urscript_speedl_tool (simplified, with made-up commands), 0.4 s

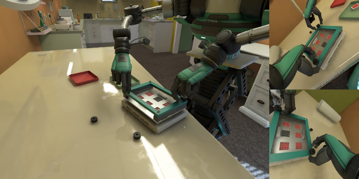R -32 285 549, 0 100 -1, 5 -1 -100, 37, tips 15 21 124, 24 72 126, 6 73 125, -10 40 66, -22 39 59. L 186 284 479, 0 100 1, 99 0 15, 37, tips 15 -20 124, 23 -73 125, 6 -73 125, -10 -40 66, -21 -39 60. Base. Camera 380, 0 47 88, 100 -1 0

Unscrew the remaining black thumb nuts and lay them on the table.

right: speedl(in_tool([-0.002, -0.002, 0.000, 0.00, 0.00, -0.11]), a=5)
right: rq_move(207)
right: set_thumb([0.000, 0.023, 0.000])
right: set_index([0.000, -0.023, 0.000])
right: set_middle([-0.001, -0.024, 0.000])
right: set_ring([0.000, 0.000, 0.000])
right: set_little([0.000, 0.000, 0.000])
left: speedl(in_tool([0.000, 0.000, -0.001, 0.00, 0.00, -0.12]), a=5)
left: rq_move(203)
left: set_thumb([0.000, -0.026, -0.002])
left: set_index([0.000, 0.018, 0.000])
left: set_middle([0.000, 0.019, 0.000])
left: set_ring([0.000, 0.000, 0.000])
left: set_little([0.000, 0.000, 0.000])
set_base([0.000, 0.000, 0.000])
